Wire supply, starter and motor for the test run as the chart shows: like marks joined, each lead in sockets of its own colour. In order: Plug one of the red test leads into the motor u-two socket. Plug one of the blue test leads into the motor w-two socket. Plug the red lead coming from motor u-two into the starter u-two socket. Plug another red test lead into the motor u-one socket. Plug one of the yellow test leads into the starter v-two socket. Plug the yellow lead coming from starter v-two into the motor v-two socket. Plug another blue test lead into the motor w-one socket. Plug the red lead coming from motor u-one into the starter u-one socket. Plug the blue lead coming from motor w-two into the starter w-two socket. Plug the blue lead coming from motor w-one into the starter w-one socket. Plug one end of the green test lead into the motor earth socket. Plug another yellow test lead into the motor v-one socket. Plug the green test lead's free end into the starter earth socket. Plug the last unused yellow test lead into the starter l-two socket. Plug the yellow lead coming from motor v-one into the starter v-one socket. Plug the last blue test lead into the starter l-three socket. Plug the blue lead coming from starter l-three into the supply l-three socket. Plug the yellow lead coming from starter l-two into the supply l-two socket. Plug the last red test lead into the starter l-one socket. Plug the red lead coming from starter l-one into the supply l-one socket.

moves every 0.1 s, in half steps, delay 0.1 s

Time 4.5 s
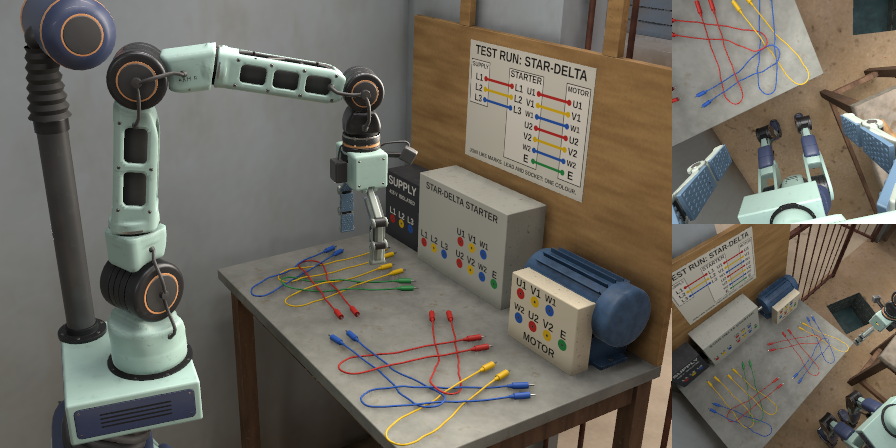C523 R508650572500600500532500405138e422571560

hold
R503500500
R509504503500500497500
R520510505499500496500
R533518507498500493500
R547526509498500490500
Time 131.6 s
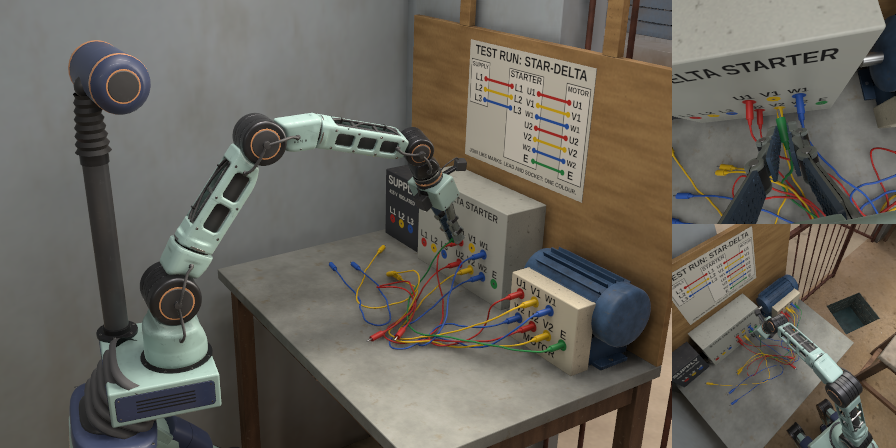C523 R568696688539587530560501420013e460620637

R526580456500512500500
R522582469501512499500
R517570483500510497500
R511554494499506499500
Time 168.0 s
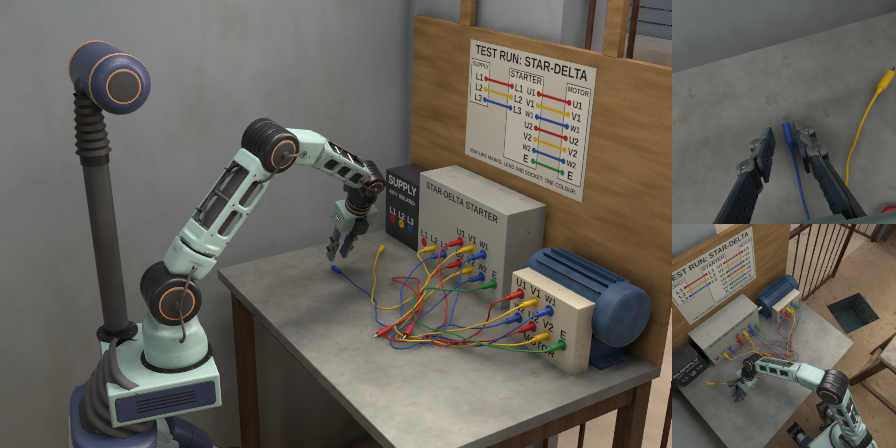C523 R499725731474587542586500551029e464625643

R506538500499500499500
R504540501
R500532500
R500526500
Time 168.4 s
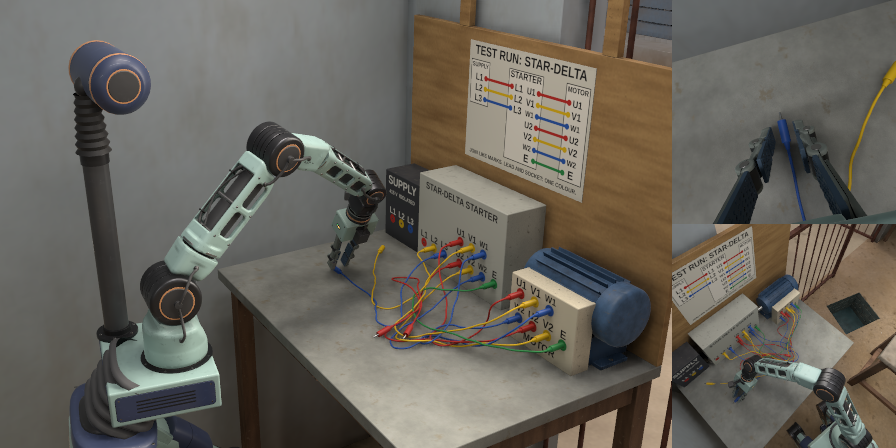C523 R499732731475587542586500552029e467628645

R500518500500500500471
R500510500
hold
hold
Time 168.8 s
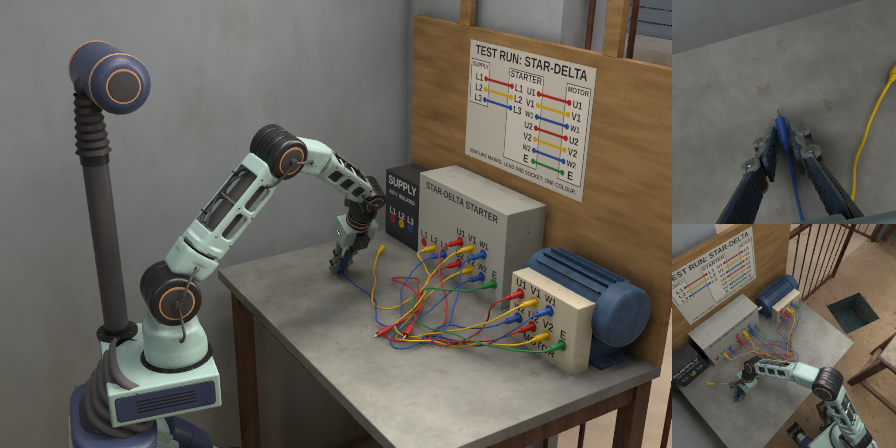C523 R499735731475587542586500552014e468629645

hold
hold
R500498500
R501482501
R504462504499504499500
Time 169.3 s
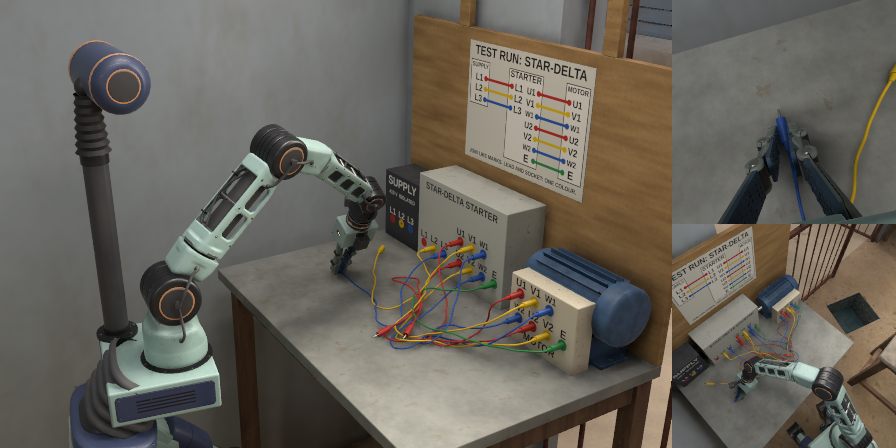C523 R499735731475587542586500552013e468629645

R512448514494526497500
R522444524491548497500
R532452536489562497500
R542464546489568497500
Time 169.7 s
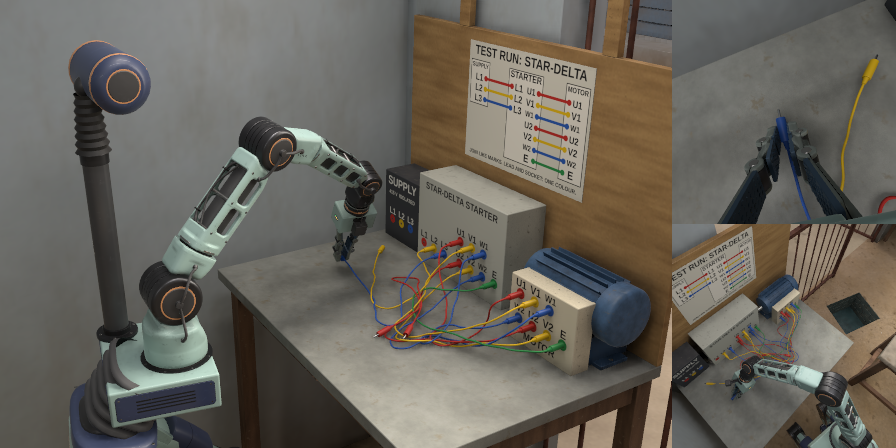C523 R502725734484589543594500535013e461624646

R545478552491568497500
R550484554496570499500
R555490556499572499500
R557498556501572499500
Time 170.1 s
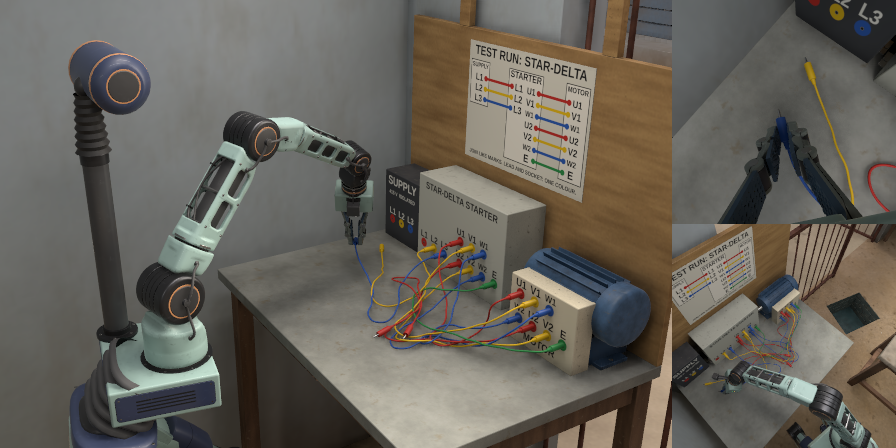C523 R513718746509592539597500477013e452625660

R557502556506570497500
R560506553508570494500
R557512547508566491500
R552514542507560490500
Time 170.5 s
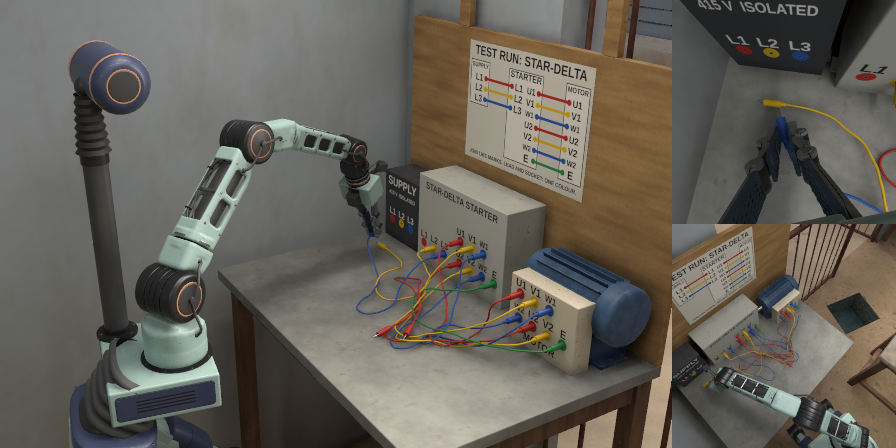C523 R526719758529590532573501432013e448635675

R540514531506544491500
R530512518504530493500
R516508507503514494500
hold
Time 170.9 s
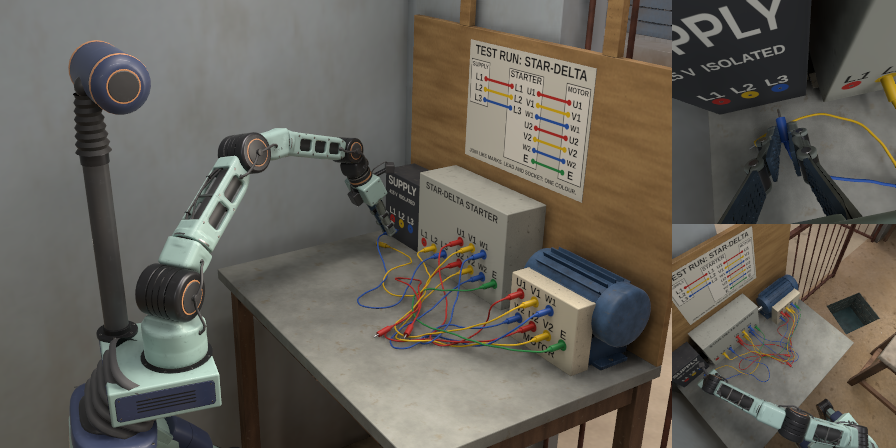C523 R533721763542587525551500414013e446642682

hold
hold
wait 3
R501500499
hold
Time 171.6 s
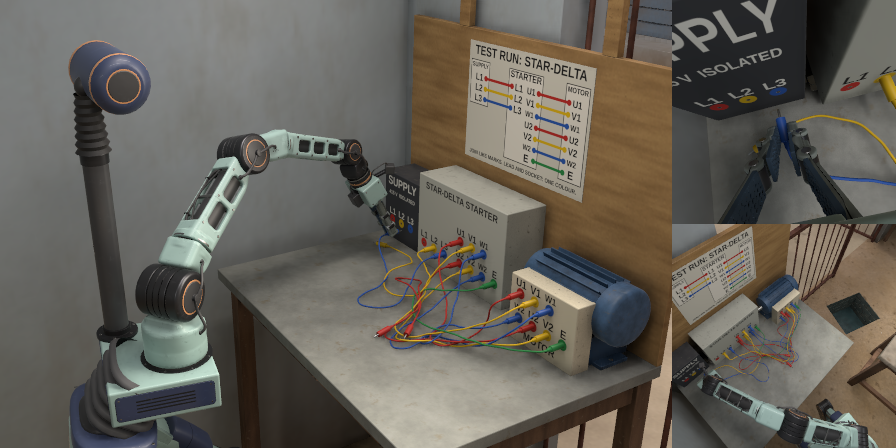C523 R534721764544587525550500413013e445643683

hold
R500500500500502500500
hold
hold
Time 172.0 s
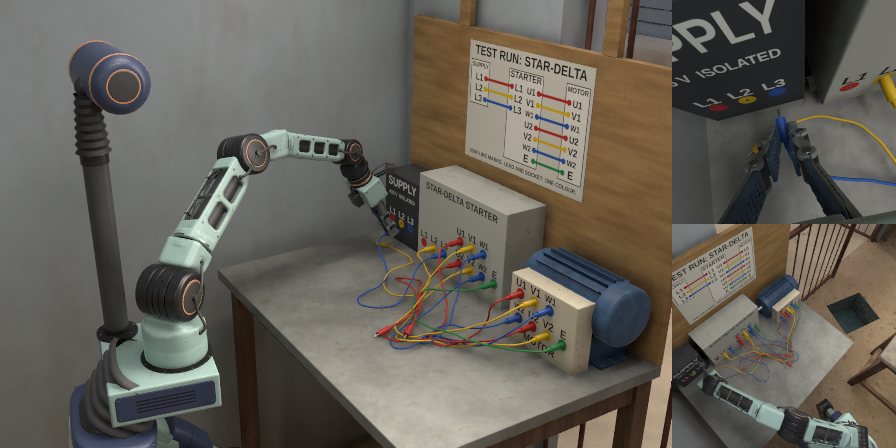C523 R534721763544587525549500413013e445643683

hold
hold
R517498505500502503500
R531496508
R528500508499502501500
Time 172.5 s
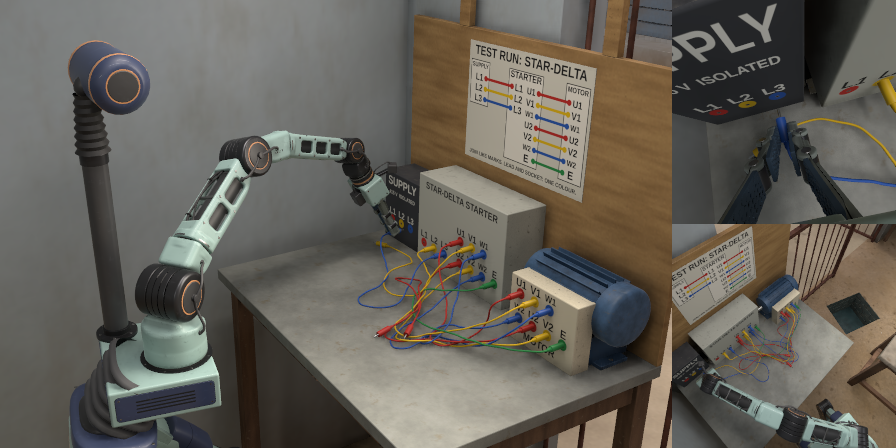C523 R537721764543587524548500412013e447644684

R519498510
R513498510
R514500508
R517500508501500499500
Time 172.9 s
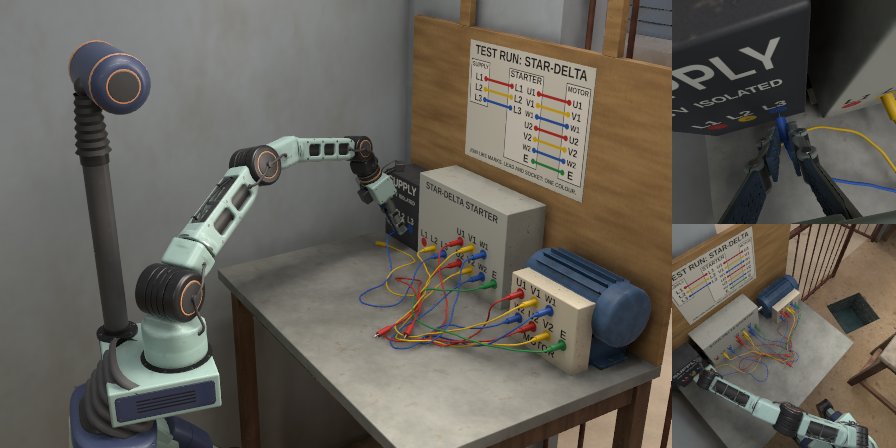C523 R541721766543587523548500412013e452651685

R521498510503500497500
R523498511504500496500
R526496511
R523496508503500494500
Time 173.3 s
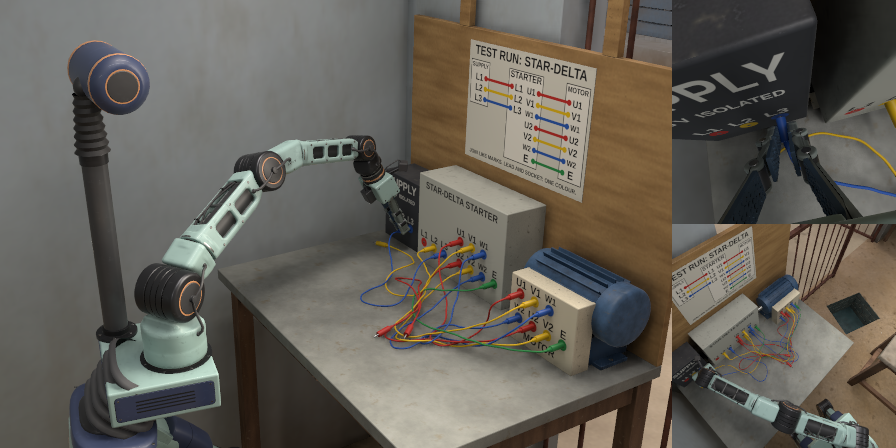C523 R543721767543587523548500412013e454654686

R516496504
R507498501501500496500
R497500497501500499500
R497500497
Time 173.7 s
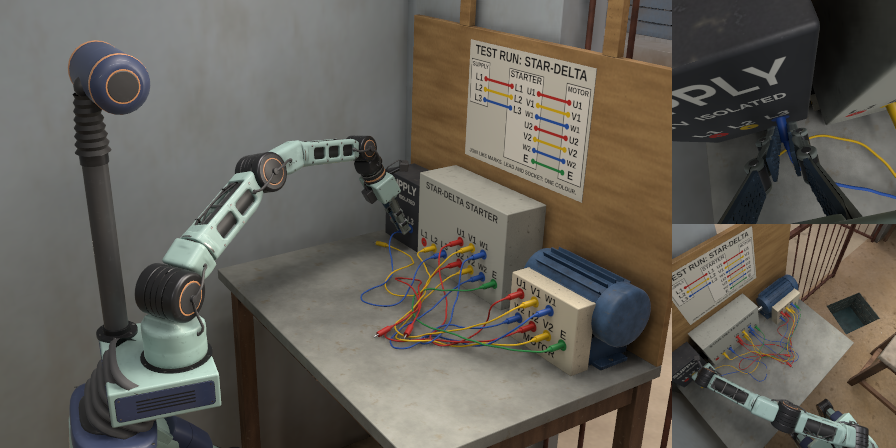C523 R543721767543587524548500412013e455654686

R497500497
hold
hold
R499500499499500501516
R499498499
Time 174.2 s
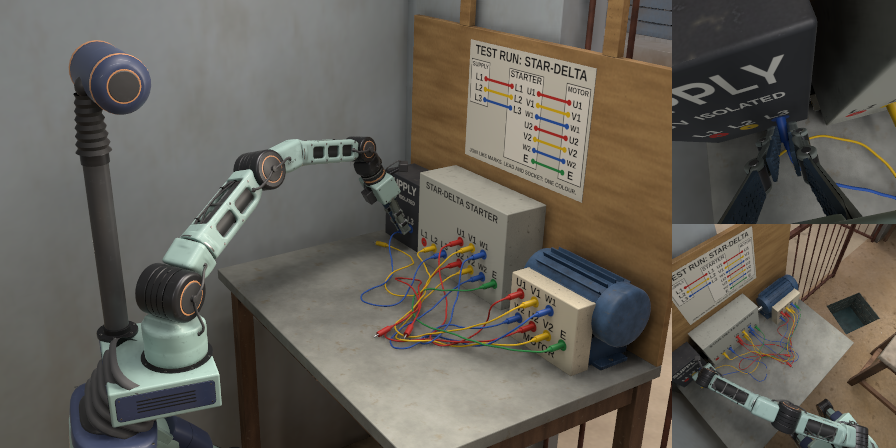C523 R543721767543587524548500412013e454653685

R491486494
R481470488499498501500
R466456475494488506500
R451452461492474511500
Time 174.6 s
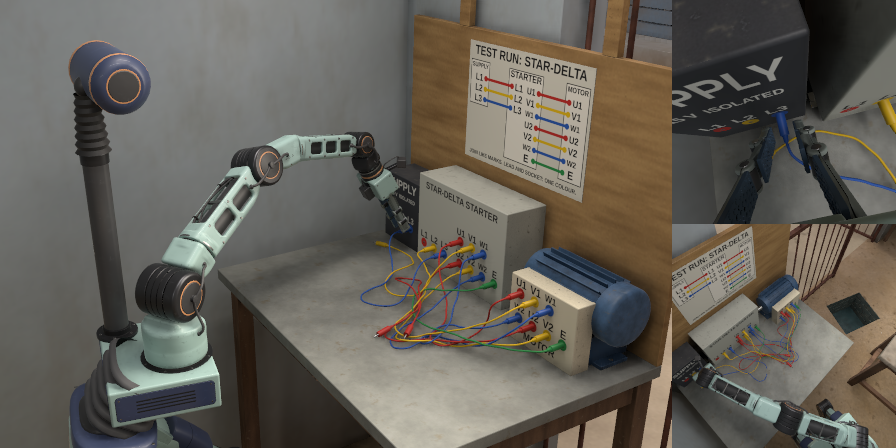C523 R540717765542588524550500413029e453650684

R444454448488462519500
R440462441482454521500e506456456
R440468439478446523500e509470465
R440474439475446520500e514482474
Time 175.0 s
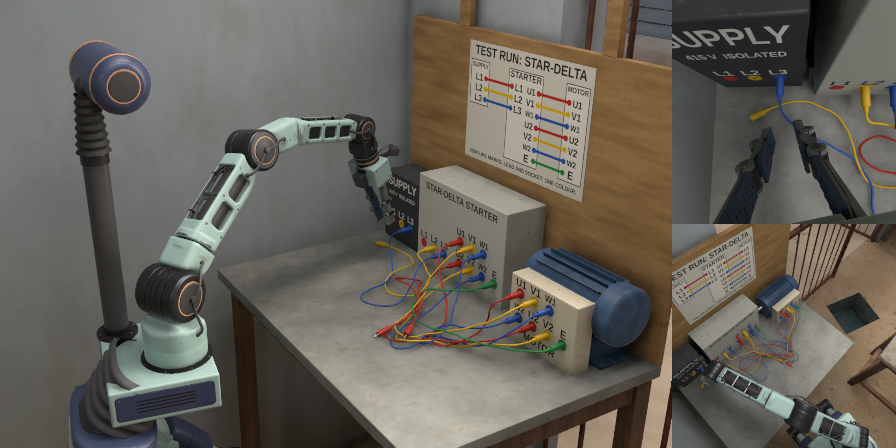C523 R528707754523594524573499432029e451637675

R447478443473446516500e512492481
R453482451475450512500e510502493
R466486464477462509500e507508501
R478494476483474506500e504510507
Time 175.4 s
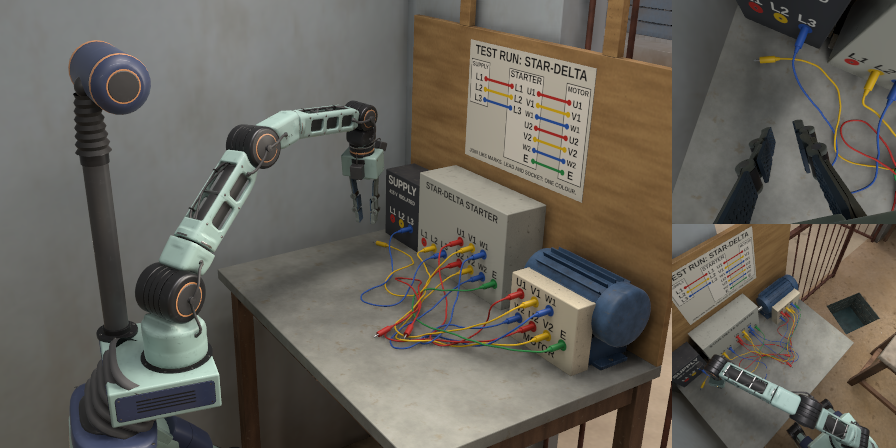C523 R516702742506599510594498466029e453634670

R490500487492484503500
R499500496496494501500
hold
R500502500
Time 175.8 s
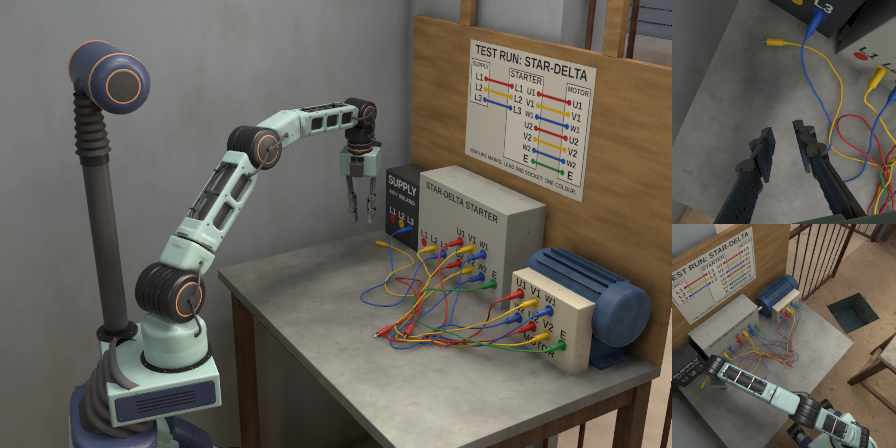C523 R515702740504600506596498473029e453635671

hold
hold
B500501500
B500504500
B500510500
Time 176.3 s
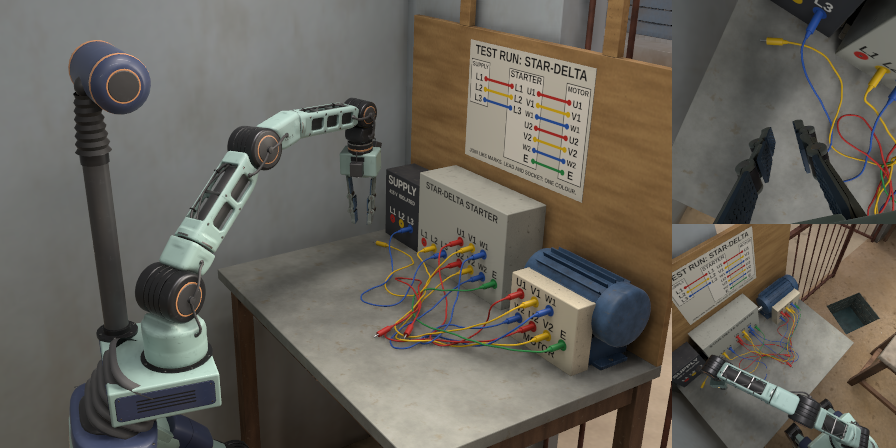C523 R514702740504600506596498473029e453635671

B500517500
B500524500
B500529500
B500532499
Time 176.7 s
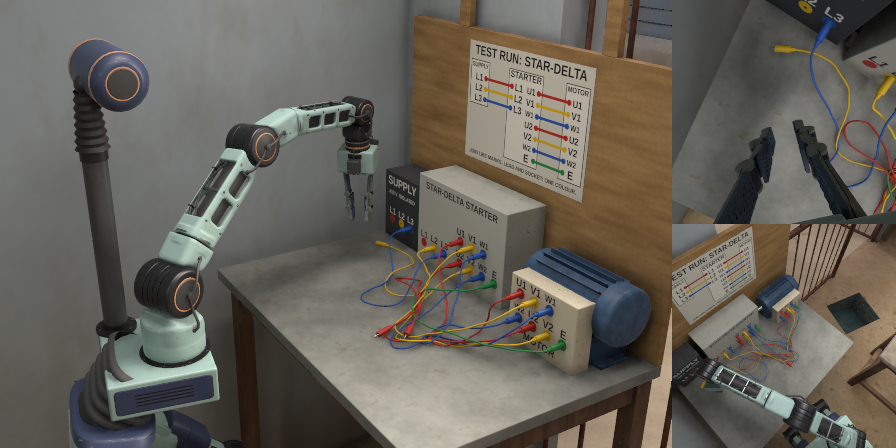C523 R512702748504600506596498473029e450635681

B500533499
B500532500
B500531500
B500527500
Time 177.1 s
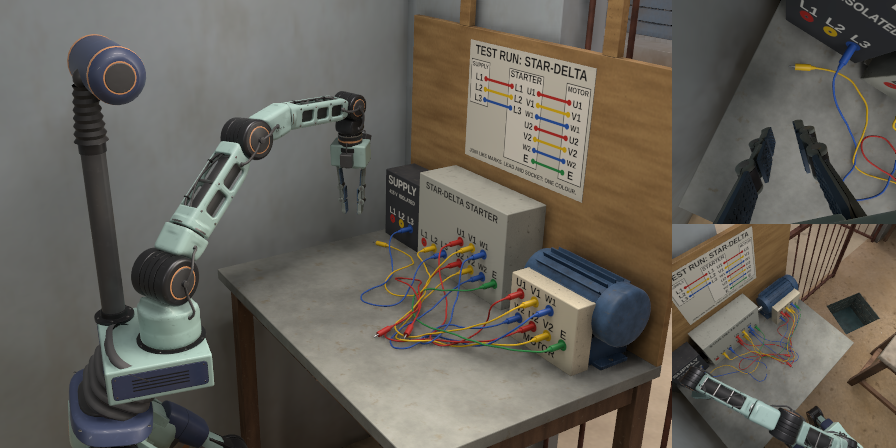C523 R508702760504600506596498473029e447635691

B500522500
B500516500
B500509500
hold
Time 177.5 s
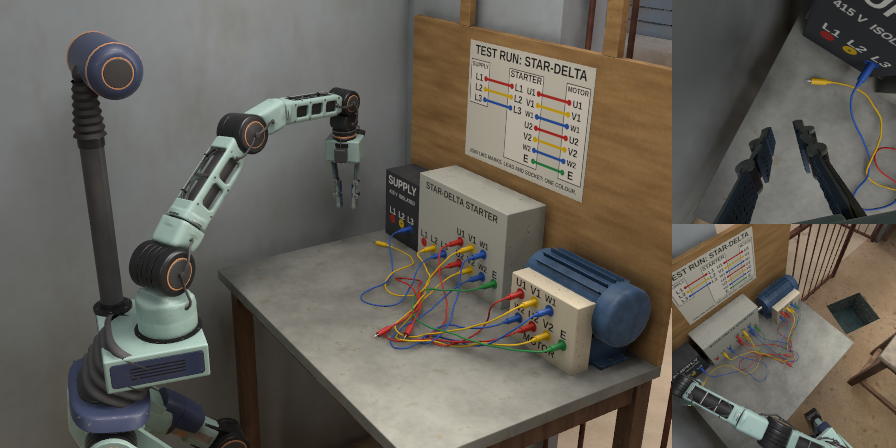C523 R504702770504600506596498473029e443635701

hold
hold
hold
hold
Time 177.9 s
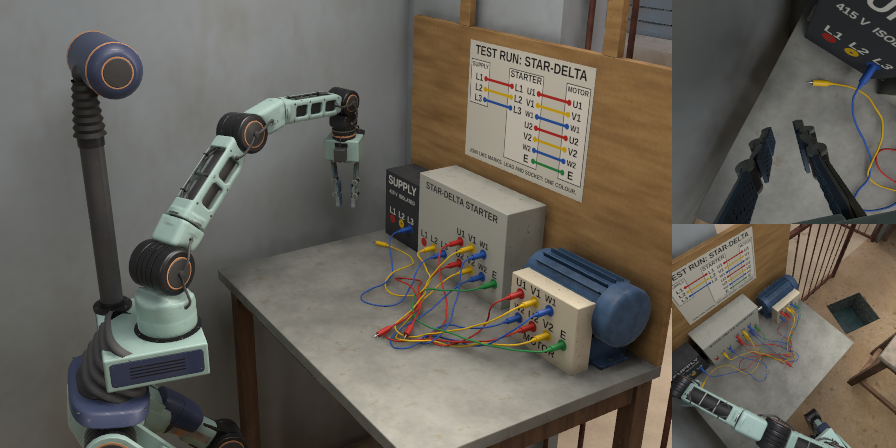C523 R504702770504600506596498473029e443635701

R508504500500490500500
R517510500500476497500
R525526500500460494500
R531538500500446494500
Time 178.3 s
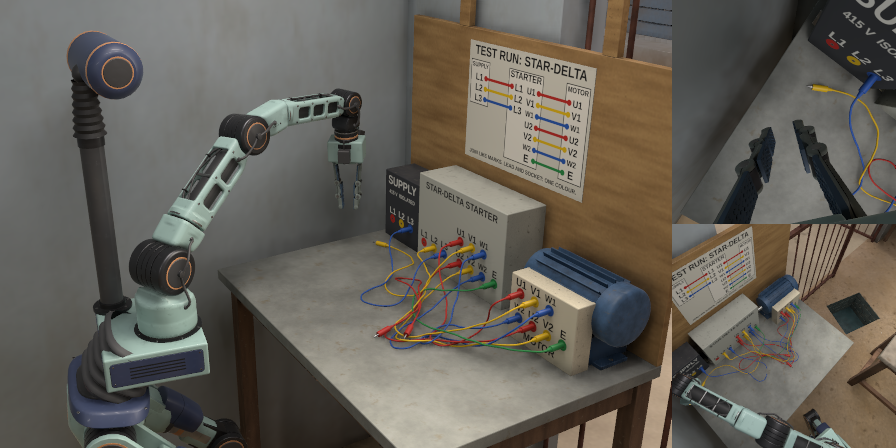C523 R507704770504600506599497485029e444636701

R537546499501438493500
R542550499504434493500
R545550505504434493500
R551552511506436494500
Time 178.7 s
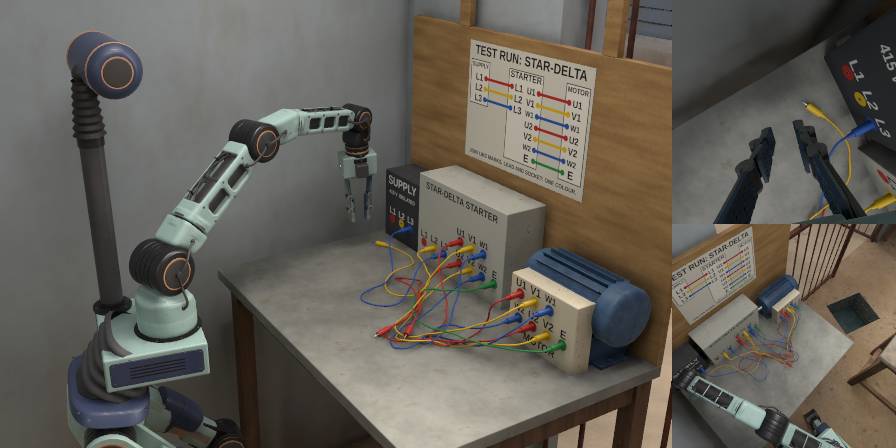C523 R515714770505599509595492531029e450639700

R553548512506440494500
R551542513506446497500
R540532514504460499500
R527526510503474500500
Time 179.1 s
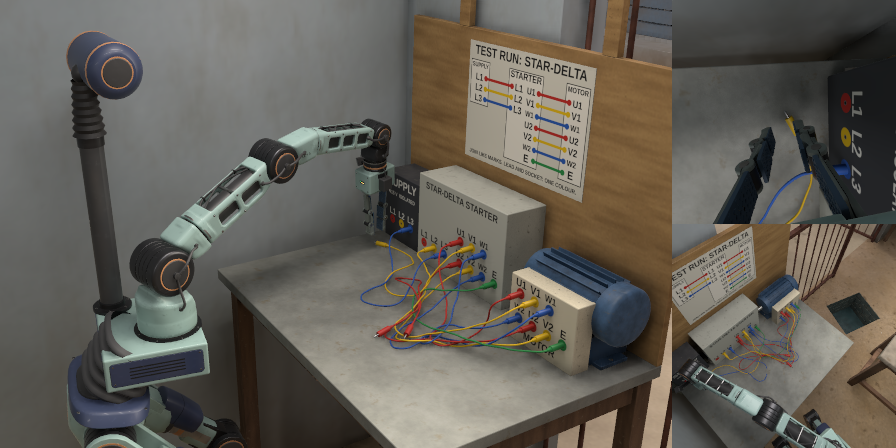C523 R527725773502599514571489570029e463656702

R513512504501486499500
hold
hold
hold
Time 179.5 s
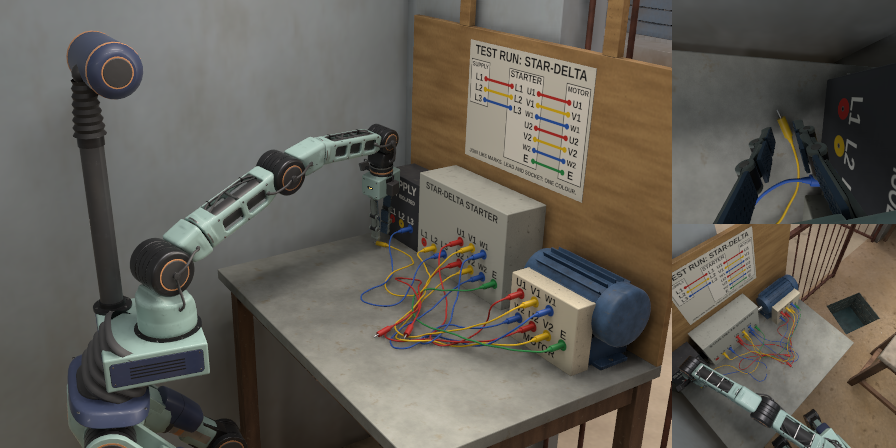C523 R528726774501599515566488574029e464659702

R500500500
R504506501500498500500
R510516501
R513526501500498500500
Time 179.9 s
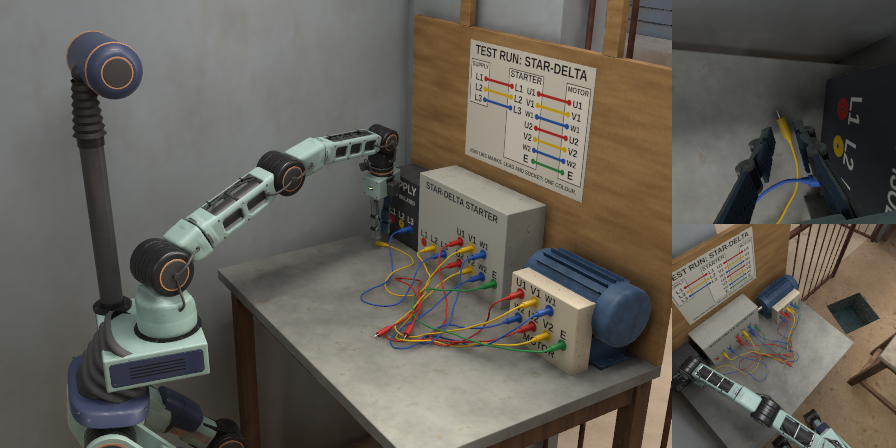C523 R529727774501599515566488574029e464660703

R507528501
R503526500
R500520500
R500512500500500500471
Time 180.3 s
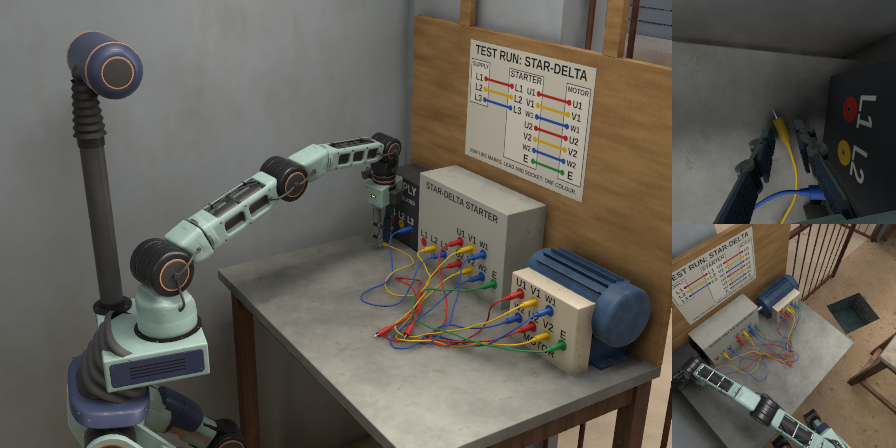C523 R530733774501599515565488575029e466664703

hold
hold
hold
hold
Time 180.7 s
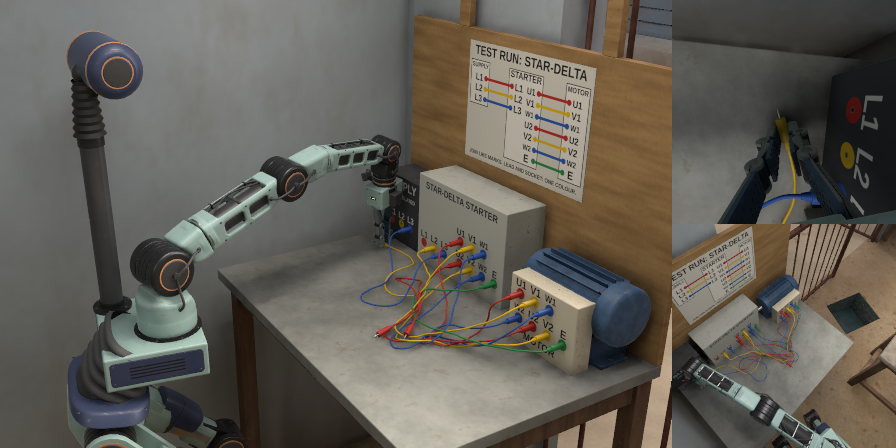C523 R530734774501599515565488575013e466664703

hold
R499498501500504500500
R496496501500514500500
R490496502500530500500
R482494505499550501500
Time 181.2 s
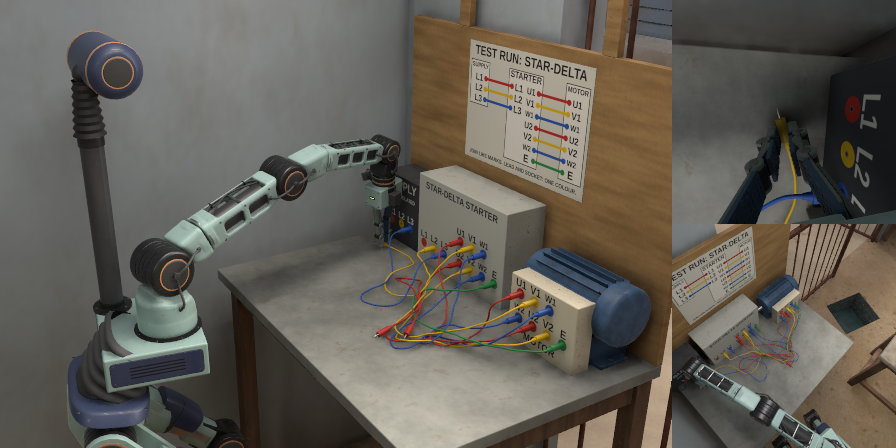C523 R530734774502599515571488570013e464660703

R477496506496566504500
R473498507496574507500
R473500507496580510500
R475500506496582510500
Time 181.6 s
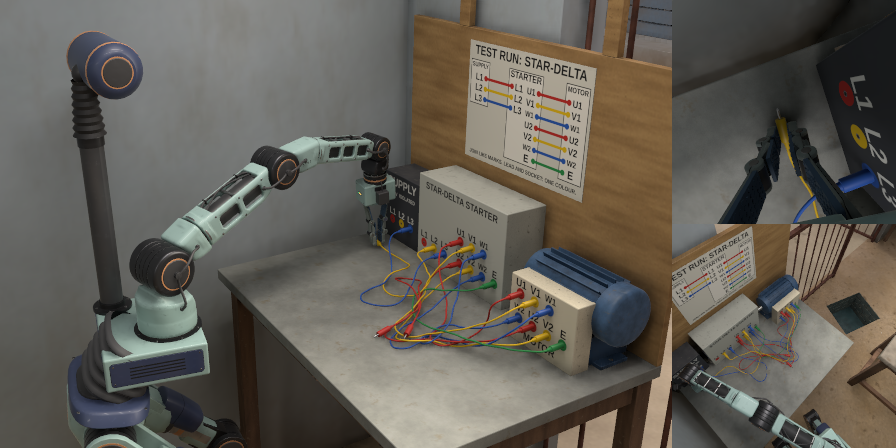C523 R525733775505599511596492527013e459657706

R473502507499580510500
R473500507500580508500
R477500506502578507500
R485502504501574504500
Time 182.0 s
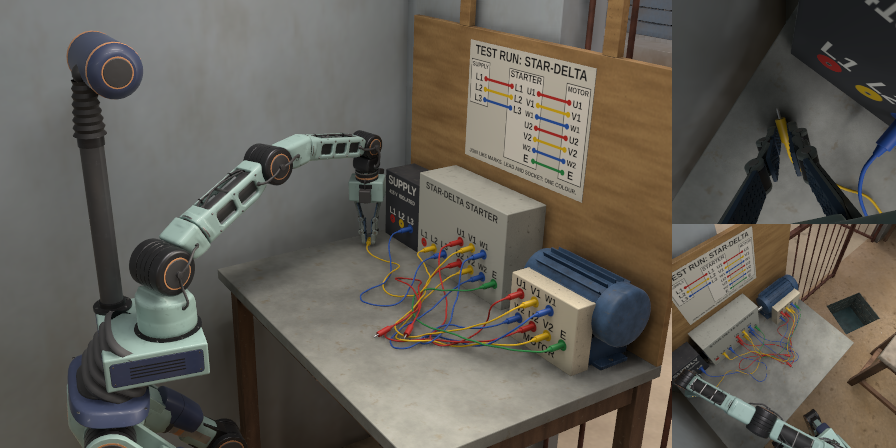C523 R520733777504600508597498474013e456656708

R493502502500566503500
R496504501499554501500
R499506501500538500517
hold
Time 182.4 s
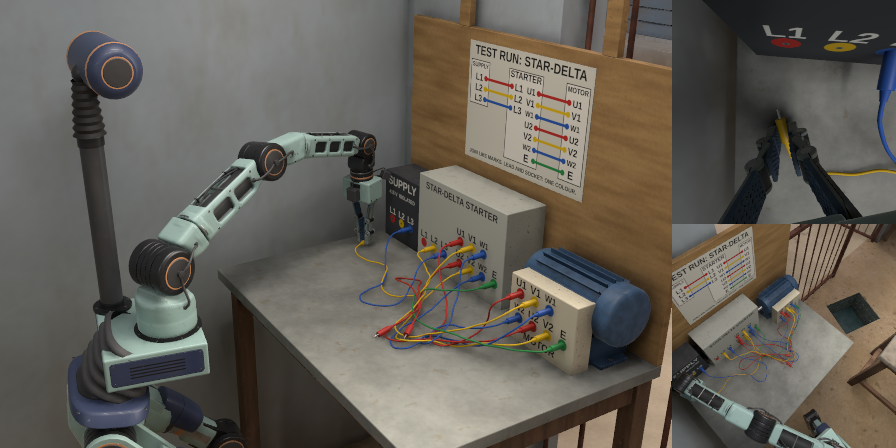C523 R518734777506600506573500431013e453655710

R500500500500504500500
hold
hold
hold
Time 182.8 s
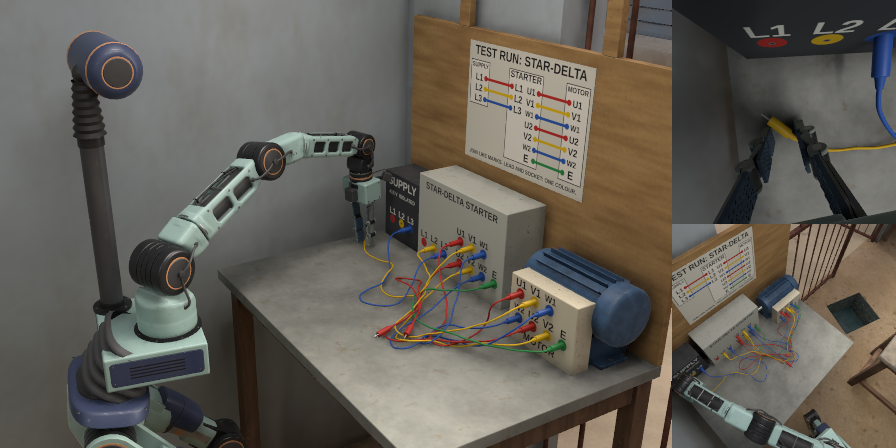C523 R518734778507600506567500426030e453655711

R500492500506498494500
R499476499515496484500e456422479
R496462496524494476500
R494462494526492473500
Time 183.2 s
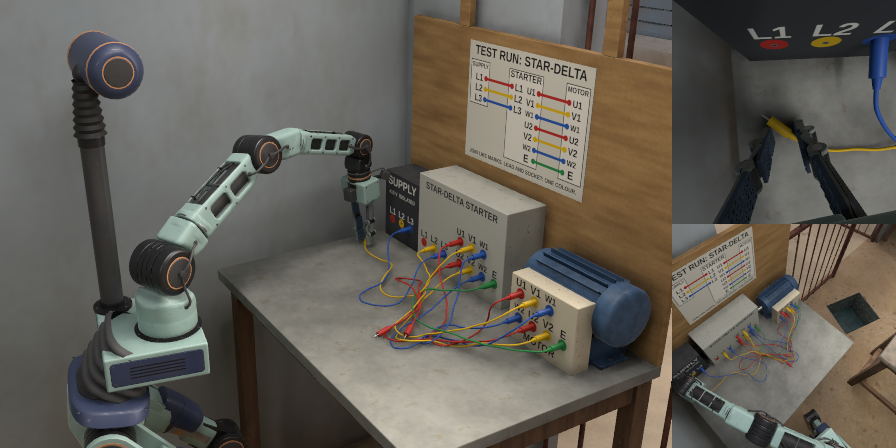C523 R517731777514598513569500427030e445641706

R496470493528492471500
R494478494528492471500
R494484494521494478500
R497492497510498490500
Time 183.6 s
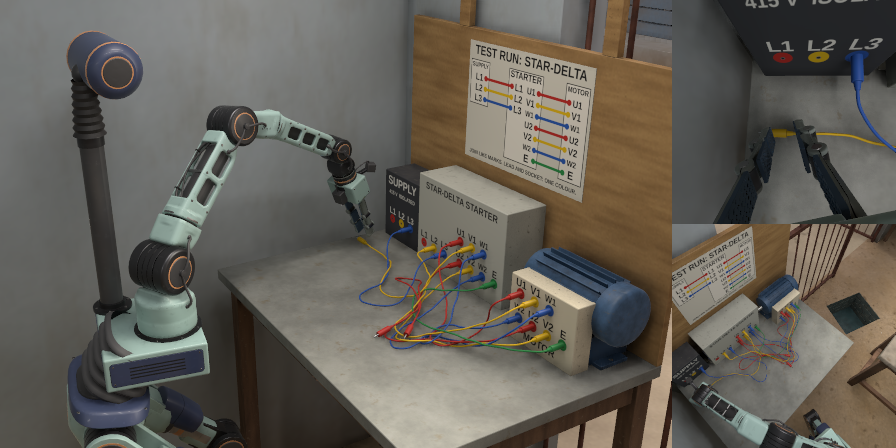C523 R517725776531590532572500431030e437628698

hold
R501502501500500500500
hold
hold
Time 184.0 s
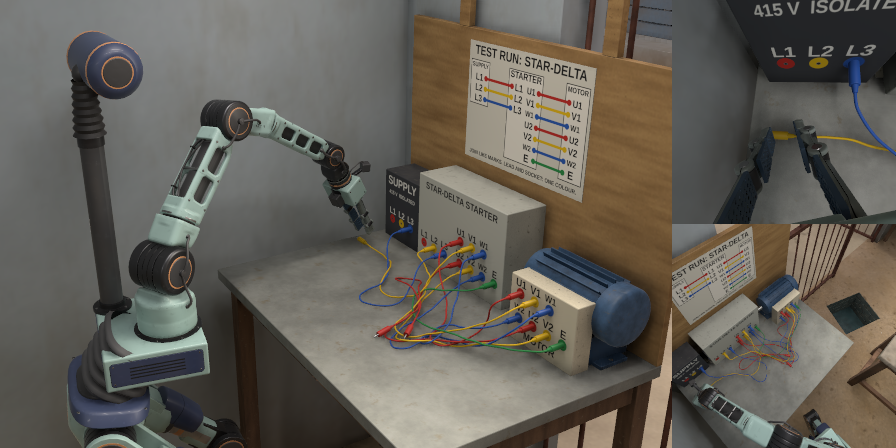C523 R516724776534586537573500432030e436626695

hold
R500500497
hold
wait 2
R500494500499488501500
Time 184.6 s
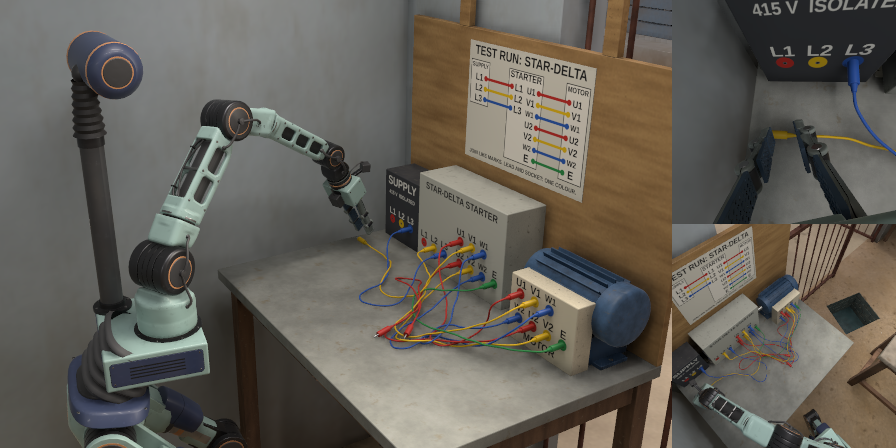C523 R516724776534586537573500432030e436625695

R501488501497474503500
R503488503496458504500
R500492506493442504500
R503496506494432503500
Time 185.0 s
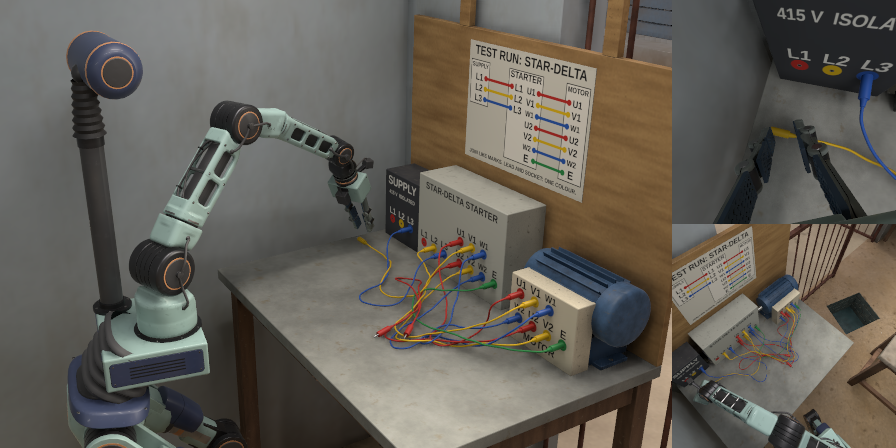C523 R516722776520589541590499457030e445627690

R503498506497428503500
R504500507501424501500
R503502506504426501500
R501504504507432501500
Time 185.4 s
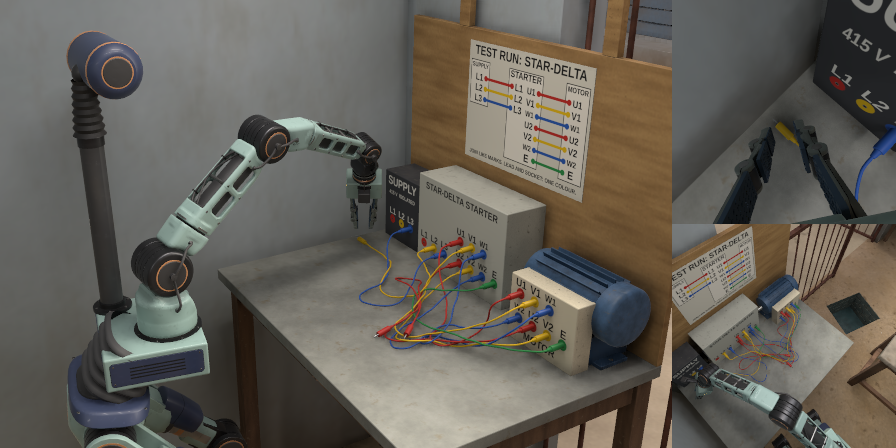C523 R517722778498590544600500504030e457634687

R501506504510438501500
R501510501509452503500
R500512500506468503500
R499506501504484501500
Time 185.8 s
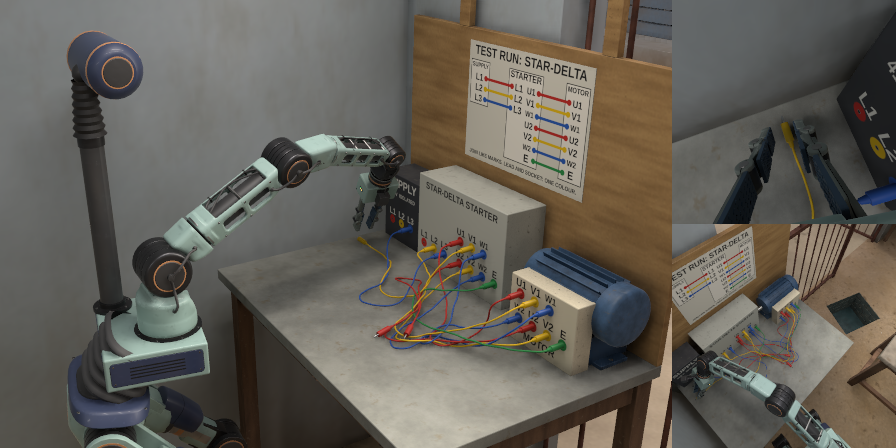C523 R517724778477587544589500546030e470651688

hold
hold
R499500501500500500500
R500504500
R503522500499498499500
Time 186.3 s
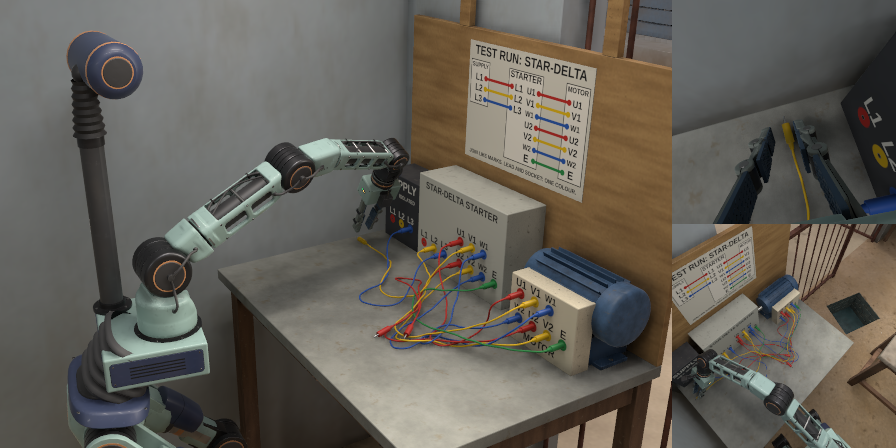C523 R517724778476587544588500548030e471652688

R506538500496496499500
R504540501496496499500
R501534501
R500526500
